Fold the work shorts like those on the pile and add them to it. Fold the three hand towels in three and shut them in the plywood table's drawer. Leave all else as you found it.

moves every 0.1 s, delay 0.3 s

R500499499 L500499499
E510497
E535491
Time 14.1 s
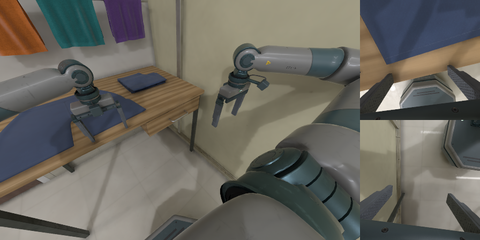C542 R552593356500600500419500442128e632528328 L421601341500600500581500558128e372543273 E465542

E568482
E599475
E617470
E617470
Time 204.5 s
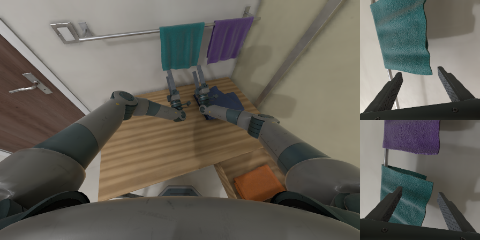C554 R525609433476442578483582555083e590609320 L481608417475442578483582555083e440591334 E500554

R495486514 L494488514
R496487514 L494488513
R496491509 L496491509
hold
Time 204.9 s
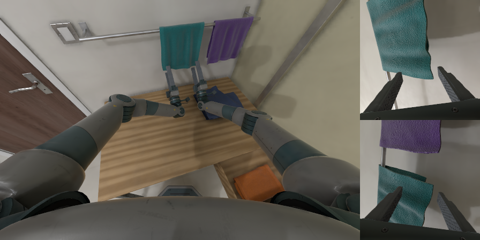C554 R523606439476441577483581556083e582607323 L480604423475442577483581556083e437594333 E500555

hold
R500498498500500500487 L500498498501500500487
hold
L500499499
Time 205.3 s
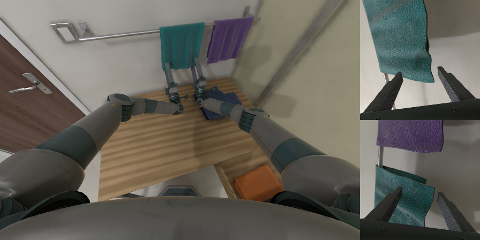C554 R522603442476441577483581556083e579605325 L478602426476442578483581556083e436593333 E500554

hold
hold
hold
R500498499500500500486 L500498498500500500486
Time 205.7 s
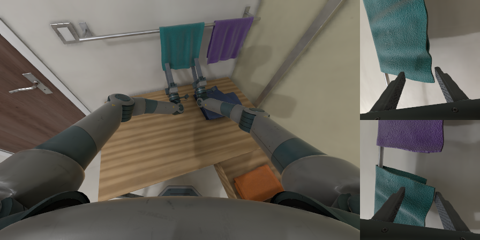C554 R522603442476441577483581556070e580605325 L478602426476441577483581556070e437594333 E500554

hold
L499498499
hold
R499498499500500500486 L499498499500500500486
hold
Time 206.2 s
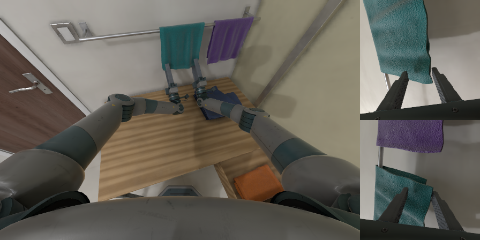C554 R522603443476441577483581556056e580605325 L479602426476441577483581556056e437594333 E500554

hold
hold
R500498498500500500490 L499499499500500500490
R500498498500500500490 L499499499500500500486
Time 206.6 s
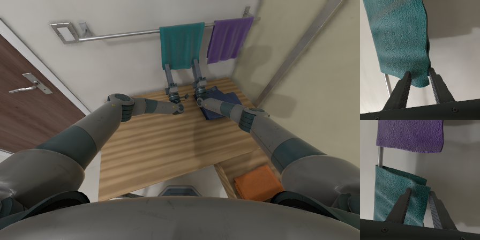C554 R522603443476441577483581556042e579605325 L479602426476441577483581556042e437594333 E500554

R500498499500500500495
hold
hold
R499499498
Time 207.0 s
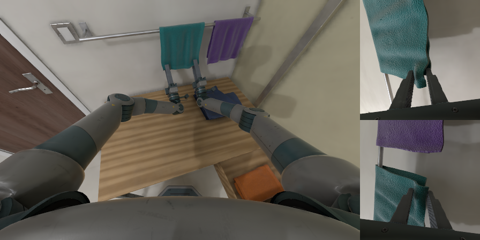C554 R522603443476441577483581556032e580605325 L478602426476441577483581556028e437593333 E500554

R499499498500500500490 L500498499500500500490
R499499498500500500490 L500498499500500500490
R500498498500500500496 L500498499500500500494
hold
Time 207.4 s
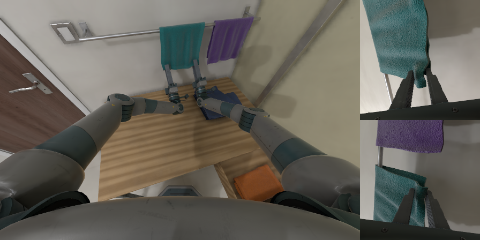C554 R522603443476441577483581556027e579605325 L478602426476441577483581556028e437594333 E500554

hold
hold
R499498499500500500493 L499499499500500500493
R499498499500500500493 L499499499500500500493
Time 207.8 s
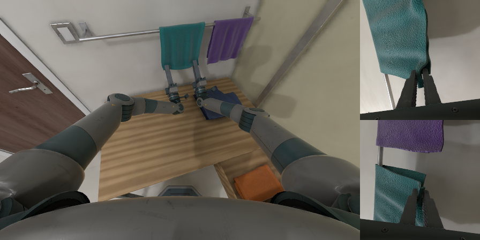C554 R522603443476441577483581556013e580605325 L478602426476441577483581556014e437593333 E500554

hold
hold
hold
R500498498501500500490
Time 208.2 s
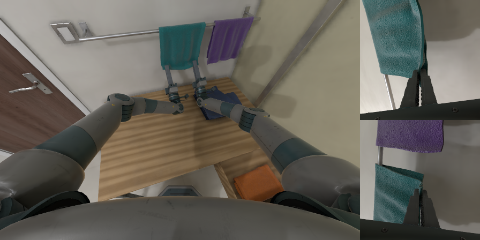C554 R522603443476441577483581556005e579605325 L478602426476441577483581556005e437593333 E500554

hold
hold
R499499499500500500500
hold
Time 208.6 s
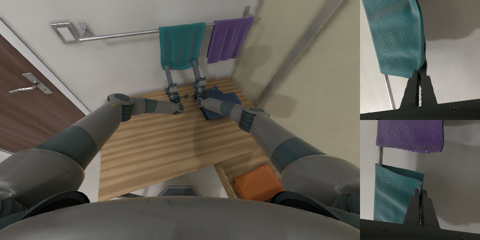C554 R522603443476441577483581556004e579605325 L478602426476441577483581556005e437593333 E500554

hold
hold
R500498498
hold
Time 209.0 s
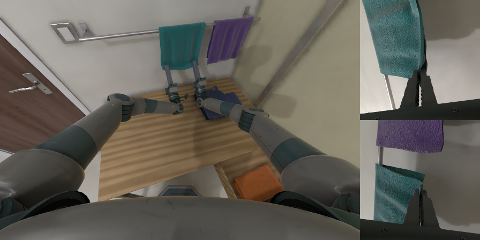C554 R522603443476441577483581556004e579605325 L478602426476441577483581556005e437593333 E500554

hold
hold
hold
hold
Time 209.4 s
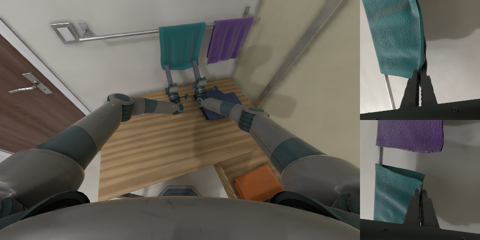C554 R522603443476441577483581556004e579605325 L478602426476441577483581556005e437593333 E500554

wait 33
L500498499
hold
hold
R499498499 L499498499
hold
hold
hold
hold
hold
R500498498
R500498497
hold
hold
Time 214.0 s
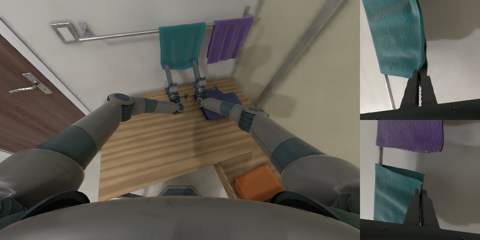C554 R522603443476441577483581556004e579605326 L478601427476441577483581556005e436593334 E500554

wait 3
R500500494499501500500 L500500495499501500500
R500501490497501499500 L499502491497502499500
R500502486496502499500 L499503488496502499500
R500501485496502498500 L498503487496502499500
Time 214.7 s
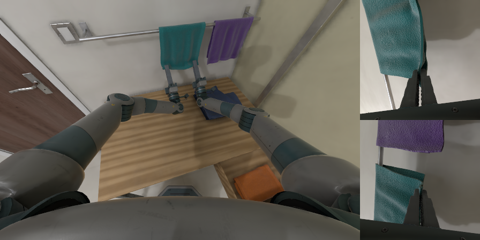C554 R522603443476441577483581556004e579605325 L478601427476441577483581556005e436593334 E500554

R500503485496502498500 L499503487496502499500
R500503485495501498500 L498503488495502498500
R500502480493502498500 L497504485493502498500
R499501474490502498500 L497504481491502497500
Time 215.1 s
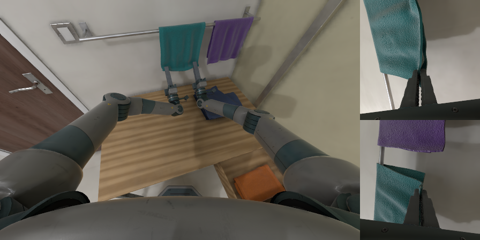C554 R522604439477445580485583553004e585606323 L478603424477445580485584553005e432593334 E500554

R499501469489502497500 L496503478489502497500e473503495
R498500468489501497500 L496502477489502497500
R497502468488501497500 L495503477488502497500
R497501469488502497500e523499488 L495504478488502497500
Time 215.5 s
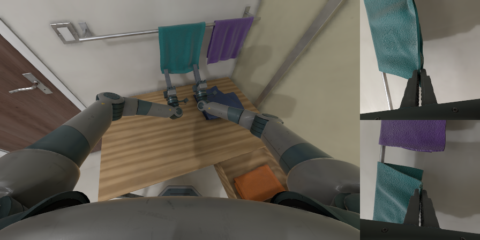C554 R523605434478451584487587548004e594608318 L478604420478451584487587547005e426591333 E500554

R498501471485502496500 L495502480485502497500
R499499474482503496500 L496501481483502496500
R499498476480503496500 L497499481480503496500
R497499476479502496500 L498499481479503496500
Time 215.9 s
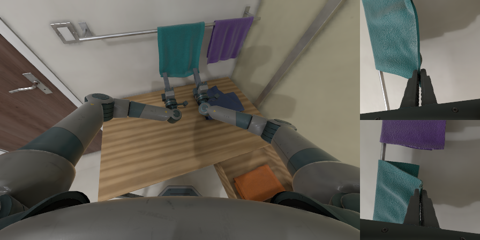C554 R522606423479466592492594533004e604609313 L476606411478466592492594533005e416591332 E500554

R498500476478502496500 L497498481479503496500e480485499
R498500476478503496500 L497499481479503496500e482483500
R499500475477503496500 L498499480479503496500
R498500475478503496500 L498499479479503496500
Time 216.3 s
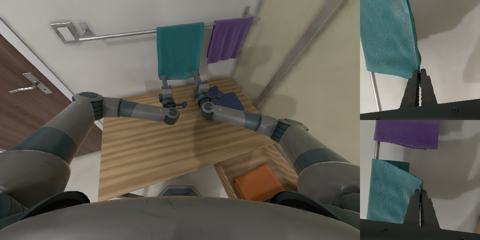C554 R522606414481488597497599512004e611605312 L475606405480489597497599510005e408588331 E500554

R498500474478503496500 L498499479479503496500
R498500474478503496500e495475518 L498499479479503496500
R498500473478503497500 L498500479479503497500e489478502
R499501473479503497500 L498500479480503498500
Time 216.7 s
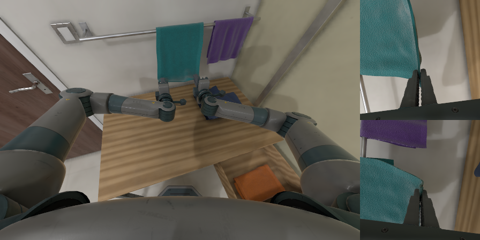C554 R521606406484514598501599486004e613598315 L475606398484515598502599485005e402583331 E500554

R499502473479503498500 L498500479481503499500
R499502473480503498500 L498501479481503499500
R499500473480504499500 L497501479481503499500
R498501473480504498500 L498501478480503499500
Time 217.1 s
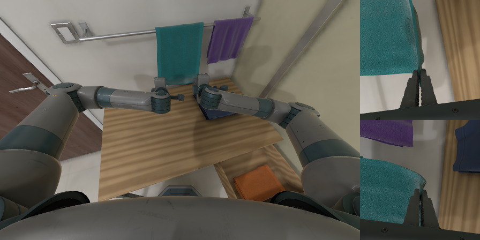C554 R521606397488539591504592461004e612591321 L474606391489540591505592461005e397576331 E500554

R499500473480504498500 L498500478480503498500
R498501472480503498500 L498500478480503498500
R499500471480503499500 L497500478481503499500
R499500471480504499500e488482512 L498500477481504499500e492487499
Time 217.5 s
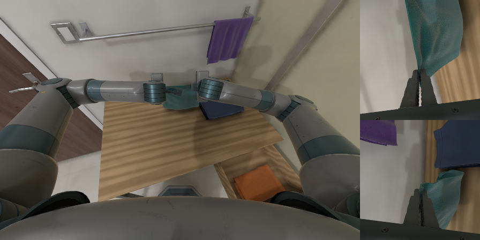C554 R521607388493559580504580441004e608586325 L473607384493560580504580441005e394572330 E500554

R499499471481504499500e491474513 L498500477481504499500
R499499471481504498500e494469513 L498499476481503499500
R498501466481503499500e496467511 L498501471481503499500
R498503462481503500500e499466509 L498502467482503500500
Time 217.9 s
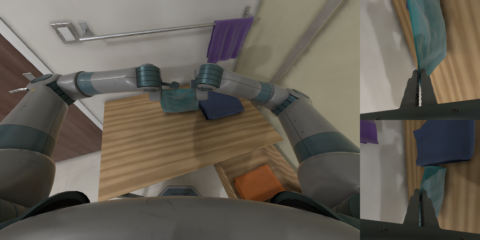C554 R520607378496577564502564423004e603582329 L473608377497577564502564423005e391568330 E500554

R498505458481503500500e502465507 L497504464482503500500e494491499
R498505457482503501500e503465505 L497505462483503501500e494482500
R498504457482503501500e503465504 L497504462483503501500e494478500
R498504457482503501500e502468503 L498505462482503501500e496485500
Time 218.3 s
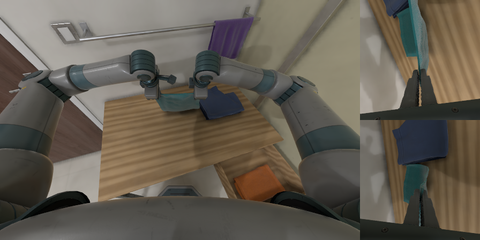C554 R520608367500589546500546411004e601571333 L472608368500589545500545411005e389565329 E500554

R498504457481503501500e500480502 L497504462482503500500e496494498
R498506458482503501500 L497506463483502500500
R497518462486502501500 L497518466487502500500
R498533467491501500500 L498533469492501501500
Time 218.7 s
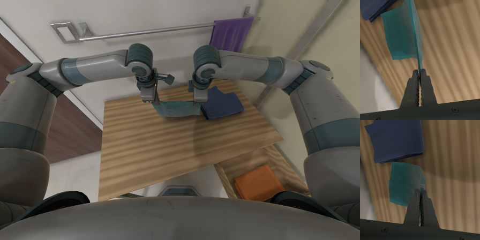C554 R519610353501596527496527404004e602558335 L471610355500596526496526404005e387558329 E500554

R498543471495500500500 L499543471495500501500
R498547472497500500500 L499546472496500500500
R498547472497500501500 L499547473497500500500
R499544474497500500500 L498544474497500500500
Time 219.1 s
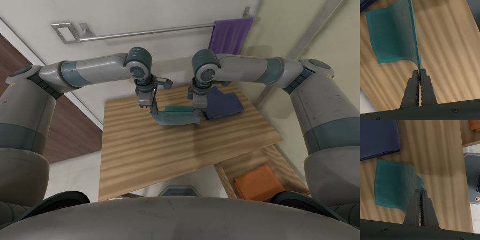C554 R518616340501599510493510401004e602560335 L470616343501599510493510401005e386562328 E500554

R499530481 L499531481
hold
hold
hold
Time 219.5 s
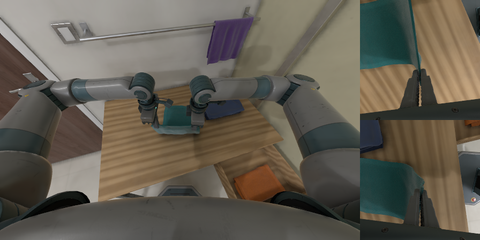C554 R518632331501600507493507400004e601572333 L470632334500600506494506400005e385573325 E500554

R501500499 L500499499
R501500499499500501500
hold
R500499499
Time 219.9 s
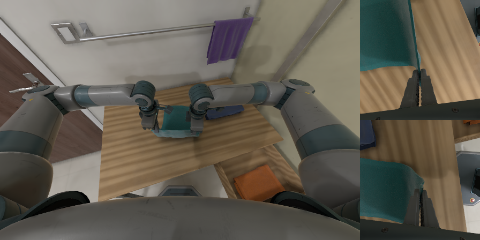C554 R517636328501600506494506400004e601575333 L469636332500600505494505400005e385576324 E500554

hold
hold
hold
hold
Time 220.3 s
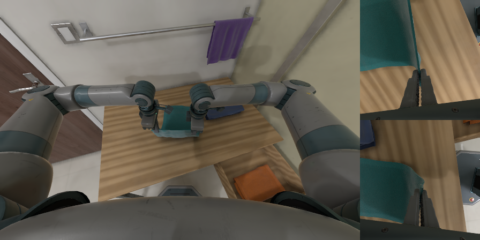C554 R517636329500600505494505400004e601575332 L469636332500600505494505400005e385576324 E500554

R500505492499500500500 L500505493
R499510486498501500500 L499510487499501500500
R498515481 L499515482498501500500
R498515480498501500500 L498516482498501500500
R498516480498501500500 L498516482498501500500
R499517480497501500500 L498516482498501500500
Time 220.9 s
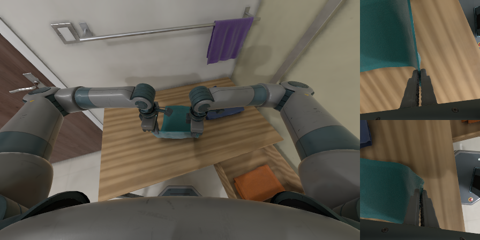C554 R517639326500600504493504400004e601576332 L469639329500600505493505400005e385577324 E500554

R499518479 L499518480
R499521477 L499521478
R498522477 L499522476499500501500
R498523476498500500500 L498523476
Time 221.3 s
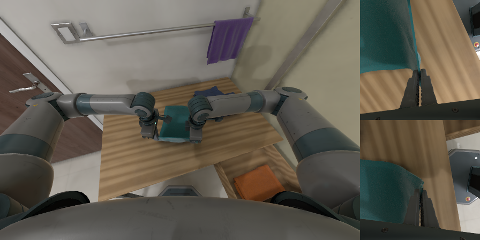C554 R517645319500600502492502400004e600582331 L468645324501600502492502400005e384581322 E500554

R498523477 L498523477498500500500
R498523476 L498523477
R498521478 L498521478
R499520479 L499520479
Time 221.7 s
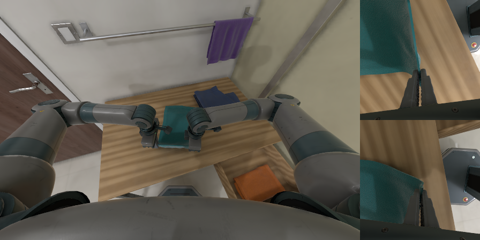C554 R516653312500600501492501400004e598588329 L468653316500600501492501400005e384587319 E500554

R499519481 L499520481
R499520481 L499519481
R499520481 L499519481
R499518481500500500510 L499518482500500500508
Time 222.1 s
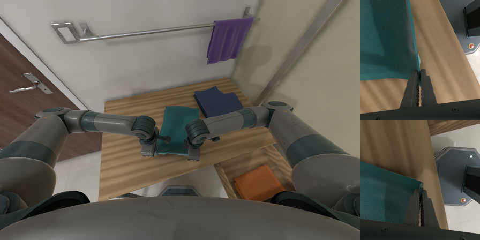C554 R515660305500600500492500400004e597596326 L467660309500600500492500400005e383593315 E500554

R499512485500500500509 L499512486
R499505491500500500512 L499505491500500500514
R500500494 L499500494
R500499495500500501527 L500499495500500500513
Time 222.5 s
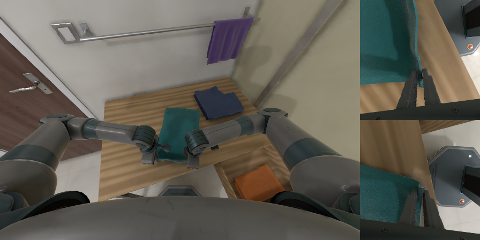C554 R515667299500600500492500400014e596602323 L467667303500600500492500400013e383599312 E500554

R500498495 L500498495
R500497496 L500497496
R500492498499500500500 L500492497
R500486499498500500500e499489508 L500486499498500501500e502490509
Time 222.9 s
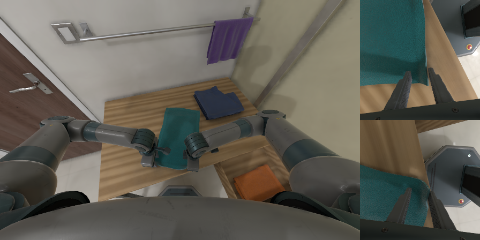C554 R515668296500600500492500400040e595604322 L467668301501600500492500400040e382600310 E500554

R500482501497500500500 L501482501
R501481503497500500507 L501481503497500501507
R502484511 L502484511
R502487519500500500507 L502487520500500500508
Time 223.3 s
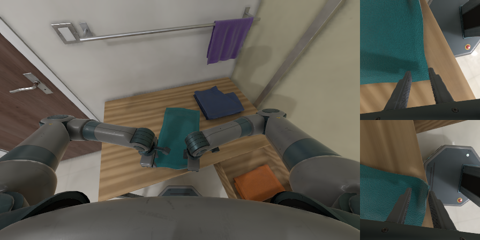C554 R515665296500600499492499400040e595603323 L466665300500600499492499400040e383599311 E500554

R503490526502500500500 L503489526
R503490529502500500508 L503490529502500500507
R503491529502500500500 L503491529502500500500
R503491530502500500500 L503492530502500500500
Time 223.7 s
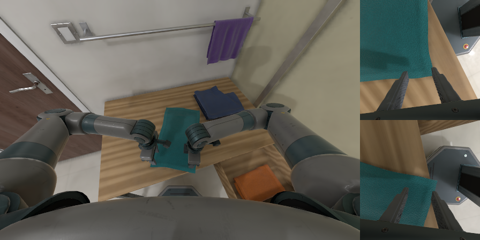C554 R515660299500600497492497400054e596597325 L467660304500600497492497400055e383595315 E500554

R503497534 L503497534502500499500
R504503539 L504503539
R505509542 L503508542
R505509541 L504509540
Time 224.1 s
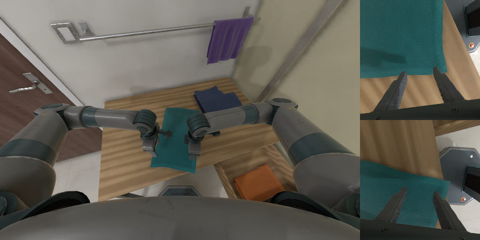C554 R516657311500600499492499400062e599592327 L468657315500600499492499400062e383590317 E500554

R503506528 L503506528
R501502514501500500500 L502502514
R500500503 L500500503
hold
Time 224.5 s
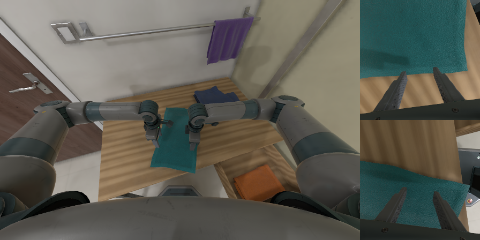C554 R517659324500600499492499400062e602589327 L469659328500600499492499400062e384588319 E500554

hold
hold
hold
R501500499
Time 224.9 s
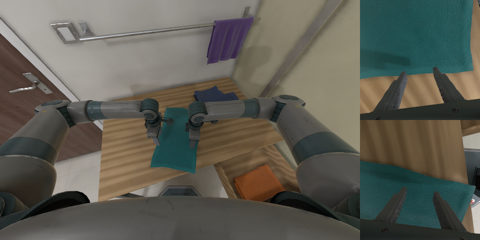C554 R517660328500600500492500400062e602588327 L469660332500600500492500400062e385588320 E500554

R501500499
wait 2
R502509496 L502509496
R503519492500501500500 L504518493500501500500
R505527489 L505526490
R505527489 L505526490
R504522493 L504522493
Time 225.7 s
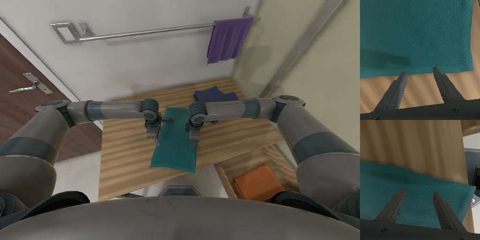C554 R518661327500600500492500400062e602589327 L469661331501600500492500400062e385589319 E500554

R502515496 L502516496
R501511499 L501511499
R500509499 L500509499
hold
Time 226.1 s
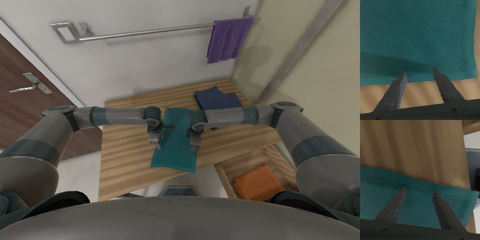C554 R519670324500600500491500400062e603594324 L471670329500600500491500400062e387594318 E500554

L500503499
hold
hold
R500503499500500500490 L500502499500500500490
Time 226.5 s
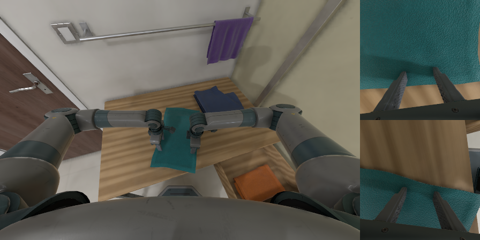C554 R519673324500600500491500400062e603596323 L471673329500600500491500400062e387596317 E500554

R500503499500500500490 L500502499500500500490
R500502499500500500496 L500502499500500500490
L500502499500500500496
hold
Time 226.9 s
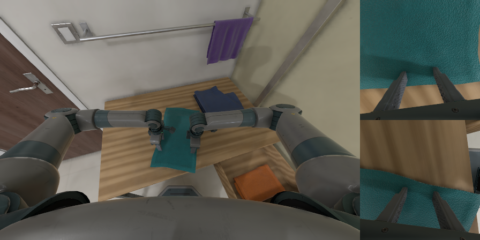C554 R519673324500600500491500400060e603596323 L471673329500600500491500400062e387596317 E500554

hold
R500503499500500500490 L500502499500500500490
R500503499500500500490
R500502499500500500497 L500502499499500500497
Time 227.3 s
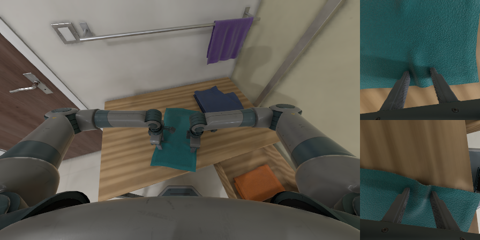C554 R519673324500600500491500400049e603596323 L471673329500600501491501400048e387596317 E500554

hold
hold
hold
R500503499500500500490 L500502498500500500490
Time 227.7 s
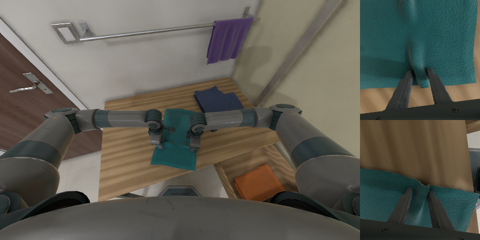C554 R519673325500600500491500400037e603596323 L471673329500600500491500400036e387596317 E500554

R500503499500500500490
R500502498500500500497 L499503498500500500497
hold
hold
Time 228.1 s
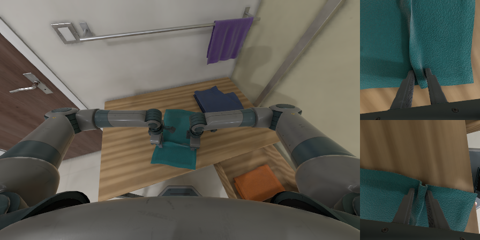C554 R519673324500600500491500400027e603596323 L471673329500600500491500400026e387596317 E500554

hold
R500503499500500500490 L500502499500500501490
R500503499500500500490
R501503499500500500496 L500502499500500500496
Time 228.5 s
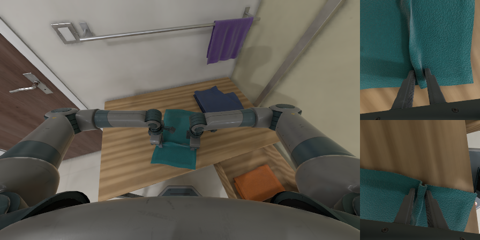C554 R519673324500600500491500400024e603596323 L471673329501600500491500400024e387596317 E500554

hold
hold
hold
R500502499500500500493 L499502499500500500493
